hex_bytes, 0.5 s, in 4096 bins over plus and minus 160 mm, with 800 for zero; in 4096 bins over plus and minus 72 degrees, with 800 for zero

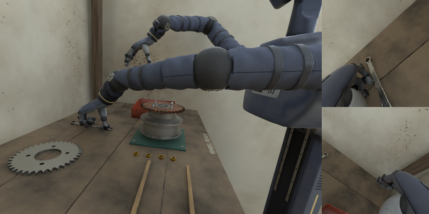R -110 -6 825, 0 100 0, -99 0 10, 96, tips 15 -12 123, 21 106 124, 4 106 125, -13 107 122, -28 104 102. L -233 249 581, 0 100 0, 98 0 -19, 30, tips 16 -16 107, 16 -78 107, 6 -43 74, -10 -40 66, -22 -39 59. Base. Camera 246, 2 23 97, 100 -8 0

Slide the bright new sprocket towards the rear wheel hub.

8008008008008008000008008008008008008008008008008008008008008008008687ED7FF8007FB83BB03800800800800800800800800800800800800800800800800800800
